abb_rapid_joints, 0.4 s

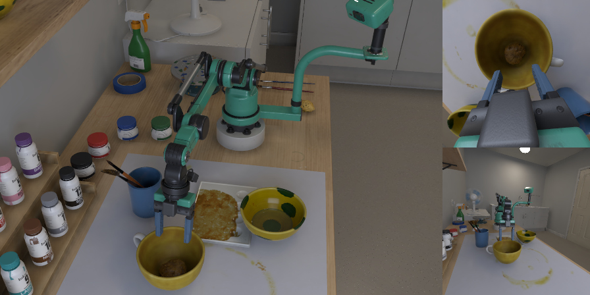R joints 9 60 96 0 76 0, 510 -78 110, 24 -4 -97, -15 -99 0, 52. Camera 1190 133 865, -79 -13 -60, -16 99 0
MoveAbsJ [8.6,59.9,96.0,-0.2,75.9,-0.1], vmax, fine, tool0;
g_MoveTo 51.9;

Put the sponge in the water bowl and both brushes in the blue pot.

MoveAbsJ [8.5,73.3,99.6,-0.2,75.9,0.0], vmax, fine, tool0;
